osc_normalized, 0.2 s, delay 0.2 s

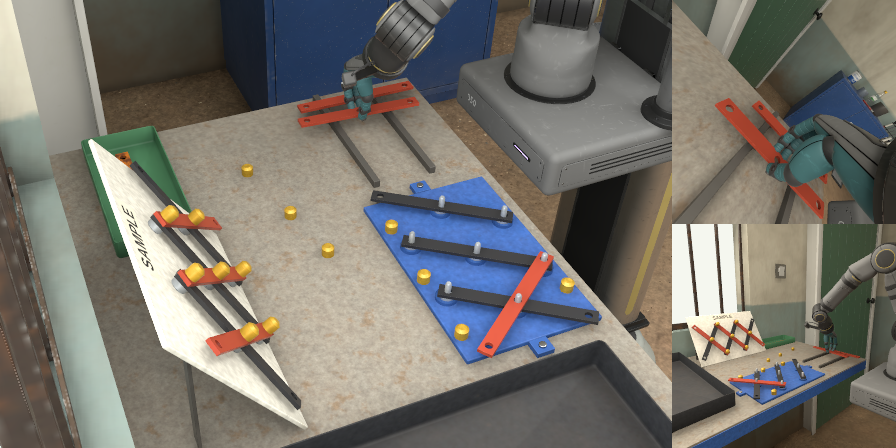R 398 -19 35, 0 0 -100, 0 -100 0, 14, tips 14 25 104, 20 52 105, 5 51 105. Base. Camera 907 1035 830, -31 -68 -66, -92 40 2

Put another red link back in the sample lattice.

[-0.012, 0.292, 0.001, -0.006, -0.003, 0.130, 1.00, 0.000, 0.000, 0.000, 0.000, 0.000, 0.000, 0.000, 0.000, 0.000, 0.000, 0.000, 0.000]
